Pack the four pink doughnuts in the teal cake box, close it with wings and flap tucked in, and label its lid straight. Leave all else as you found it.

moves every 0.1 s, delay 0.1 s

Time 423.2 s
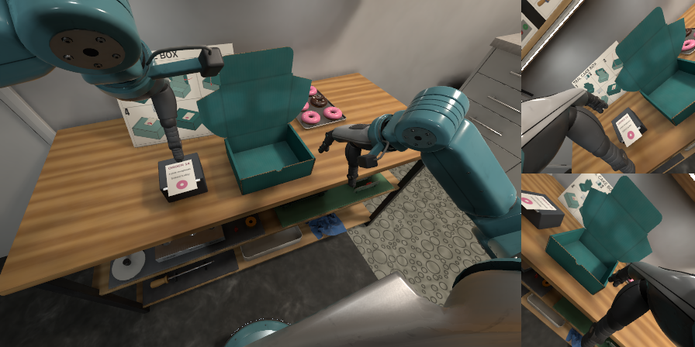C552 R549593332500600500463500593096t515488623i521606624m504606625e611585279 L465558319500600500537500407096t515512623i521394624m504394625e408519267

hold
B500498501
B498493505
B497487510
B495480514
B494474519
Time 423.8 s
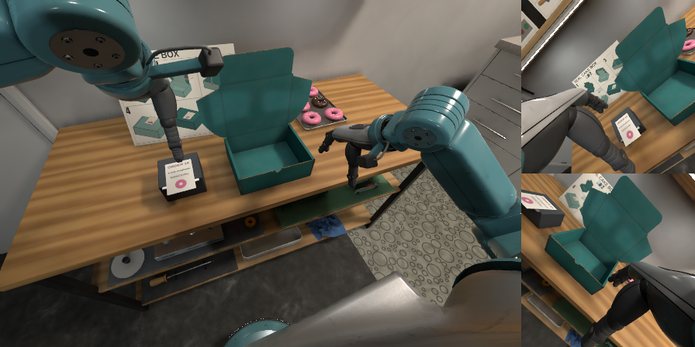C552 R549593332500600500463500593096t515488623i521606624m504606625e610585279 L465558319500600500537500407096t515512623i521394624m504394625e407519267

B493468524
B491462528
B490457531
B490452534
B489448538
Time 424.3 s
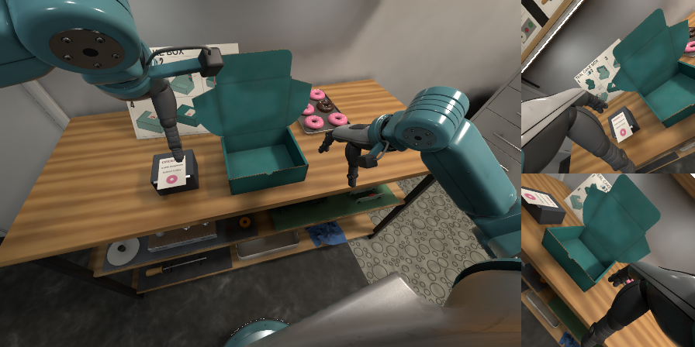C552 R549593332500600500463500593096t515488623i521606624m504606625e609585278 L465558319500600500537500407096t515512623i521394624m504394625e406519268

B488444541
B487440544
B487437546
B487434548
B487433549
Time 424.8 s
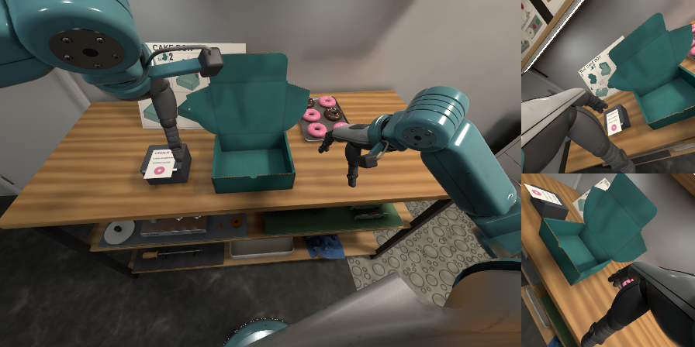C552 R549593332500600500463500593096t515488623i521606624m504606625e608585277 L465558319500600500537500407096t515512623i521394624m504394625e405519268

B486432549
B486431550
B486431550
B486432549
B487434548
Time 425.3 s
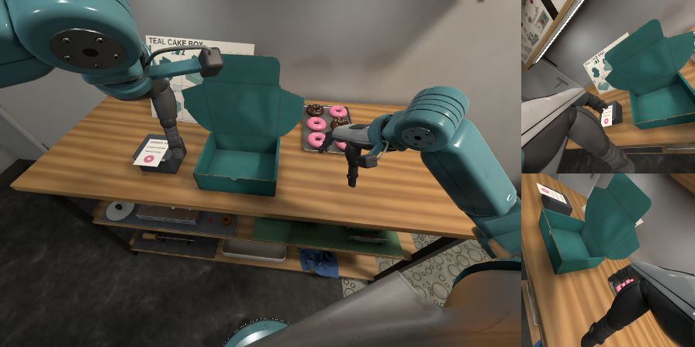C552 R549593332500600500463500593096t515488623i521606624m504606625e608585277 L465558319500600500537500407096t515512623i521394624m504394625e405519268

B487436547
B487438545
B488441543
B488445540
B489449537
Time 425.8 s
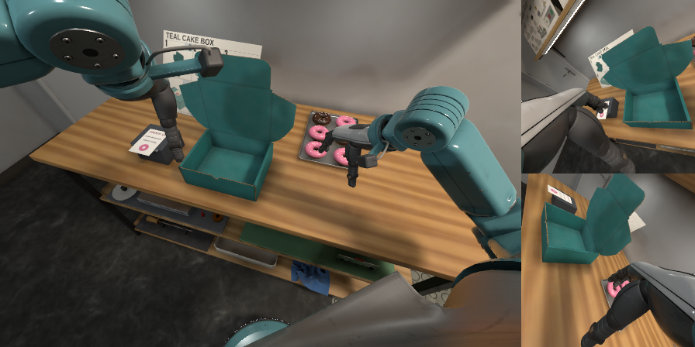C552 R549593332500600500463500593096t515488623i521606624m504606625e609585277 L465558319500600500537500407096t515512623i521394624m504394625e405519268

B490454534
B491459530
B492465526
B493471522
B495477517
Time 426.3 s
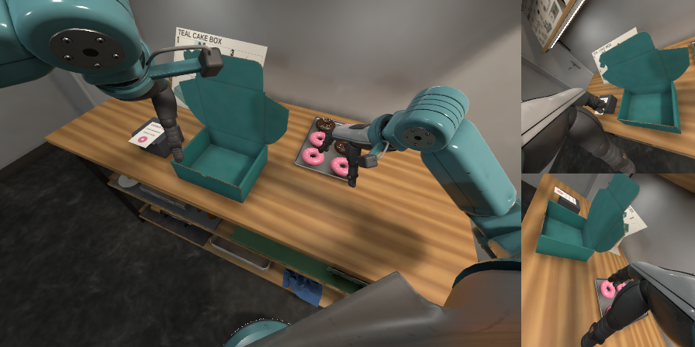C552 R549593332500600500463500593096t515488623i521606624m504606625e610585278 L465558319500600500537500407096t515512623i521394624m504394625e406519267

B496483512
B497489508
hold
hold
hold
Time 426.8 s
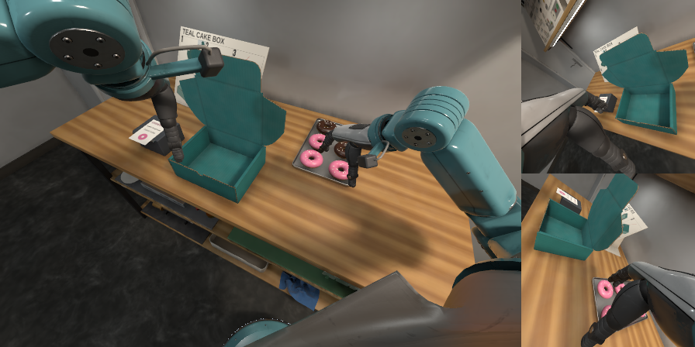C552 R549593332500600500463500593096t515488623i521606624m504606625e611585279 L465558319500600500537500407096t515512623i521394624m504394625e407519267

hold
hold
hold
hold
R500505508t500504501i500496501m500495500 L491502498
R499511517500501500500t500508502i500495501m500497500 L481504496
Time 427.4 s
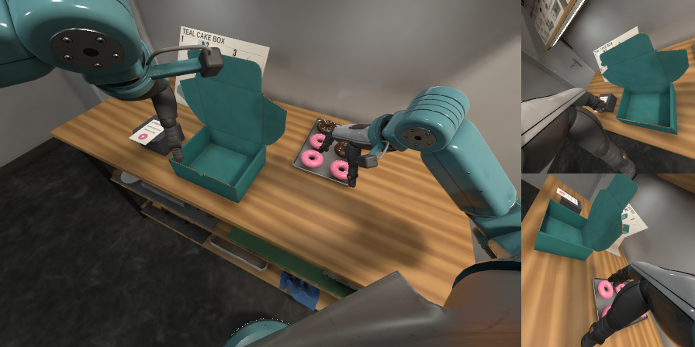C552 R549593332500600500463500593096t515488623i521606624m504606625e611585279 L465558319500600500537500407096t515512623i521394624m504394625e408519267

R498517528t500501500i500499500 L469507494
R498522536500501500500t500501500i500499500m500498500 L460508492
R499524541500502500500t500499500 L455510491
R498525543501502500500i500499500 L453510491e466510466
R498526542501502500500 L455510491e471508466
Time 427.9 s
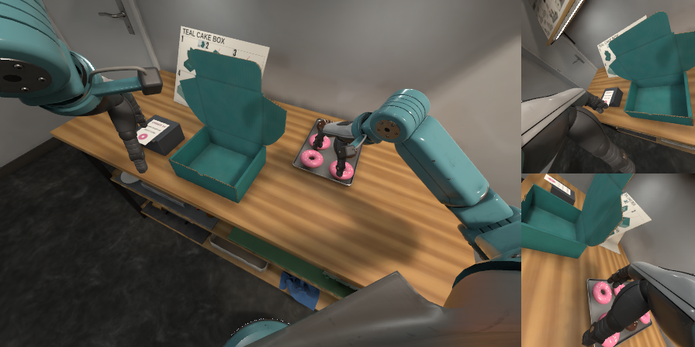C552 R549602347500600499465501594094t515492624i521601625m504602625e607587283 L448561315500600500537500407096t515512623i521394624m504394625e394524257

R498527539501502500500 L458509491
R499527533 L468507493
R499526527 L478504496
R499522520 L489502498
R499517514
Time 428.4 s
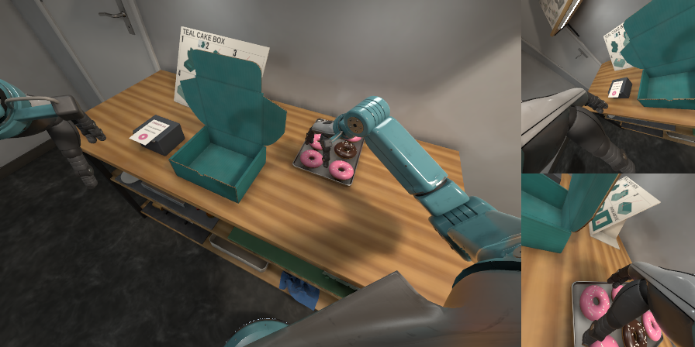C552 R548617367500600499467501594094t515492624i521601625m504601625e599590289 L429566312500600500537500407096t515512623i521394624m504394625e382528242

R500509507
R500503502
hold
hold
R500509500t500504500i500494500m500495500
